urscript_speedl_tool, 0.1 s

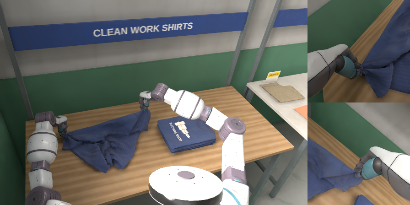R 22 1075 1288, -3 100 7, -51 -8 86, 0, tips 22 52 154, 34 67 156, 6 63 154. L -480 1204 1151, 1 100 1, -11 2 -99, 0, tips 19 -47 154, 30 -60 154, 7 -64 155. Base. Camera 1262, 5 62 78, 100 -8 0

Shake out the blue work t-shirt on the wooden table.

speedl(in_tool([0.005, 0.003, 0.026, 0.00, 0.00, 0.00]), a=5) # right
rq_move(255) # right
set_thumb([0.000, 0.000, 0.000]) # right
set_index([0.000, 0.000, 0.000]) # right
set_middle([0.000, 0.000, 0.000]) # right
speedl(in_tool([-0.024, -0.040, 0.043, -0.03, -0.03, -0.06]), a=5) # left
rq_move(255) # left
set_thumb([0.000, 0.000, 0.000]) # left
set_index([0.000, 0.000, 0.000]) # left
set_middle([0.000, 0.000, 0.000]) # left
set_base([0.000, 0.000, 0.00])
